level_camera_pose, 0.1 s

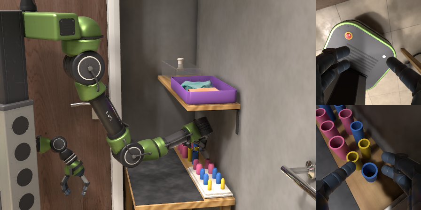R 177 653 1811, 25 67 70, 94 0 -34, 38, tips 0 -28 145, 12 28 146, -12 27 147. L -371 836 1704, 0 100 0, 98 0 -18, 56, tips 0 37 145, 12 -36 147, -12 -36 146. Base. Camera 1480, 0 24 97, 100 0 0
R544663703525567570594500466038t500500500i500500500m500500500 L407709676500600500598500482056t500500500i500500500m500500500 B500500500

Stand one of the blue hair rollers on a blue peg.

R544664703t500500501 Li500499500
